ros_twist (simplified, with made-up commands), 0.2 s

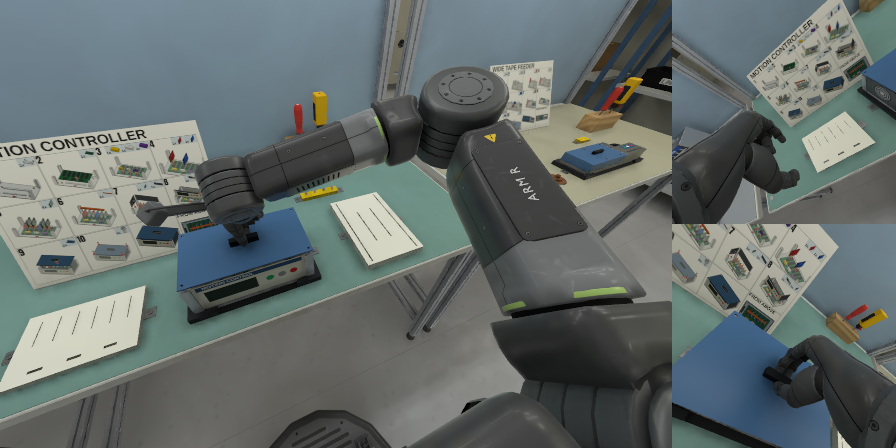R 490 13 116, 2 1 -100, 100 0 2, 9, tips 15 34 124, 24 58 126, 6 58 125, -11 42 56, -22 42 51. L 377 401 273, 0 0 -100, -100 -2 0, 30, tips 15 -15 124, 15 -78 126, 6 -44 74, -10 -40 66, -22 -38 59. Base. Camera 99 -30 502, 65 -29 -70, -38 -92 2

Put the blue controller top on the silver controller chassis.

right_twist: {linear: {x: 0.000, y: 0.003, z: -0.027}, angular: {x: 0.00, y: 0.00, z: 0.00}}
right_gripper: {position: 0.000}
right_thumb: {thumb_x: 0.000, thumb_y: 0.000, thumb_z: 0.000}
right_index: {index_x: 0.000, index_y: 0.000, index_z: 0.000}
right_middle: {middle_x: 0.000, middle_y: 0.000, middle_z: 0.000}
right_ring: {ring_x: 0.000, ring_y: 0.000, ring_z: 0.000}
right_little: {little_x: 0.000, little_y: 0.000, little_z: 0.000}
left_twist: {linear: {x: 0.000, y: 0.000, z: 0.000}, angular: {x: 0.00, y: 0.00, z: 0.00}}
left_gripper: {position: 0.030}
left_thumb: {thumb_x: 0.000, thumb_y: 0.000, thumb_z: 0.000}
left_index: {index_x: 0.000, index_y: 0.000, index_z: 0.000}
left_middle: {middle_x: 0.000, middle_y: 0.000, middle_z: 0.000}
left_ring: {ring_x: 0.000, ring_y: 0.000, ring_z: 0.000}
left_little: {little_x: 0.000, little_y: 0.000, little_z: 0.000}
cmd_vel: {linear: {x: 0.000, y: 0.000}, angular: {z: 0.00}}
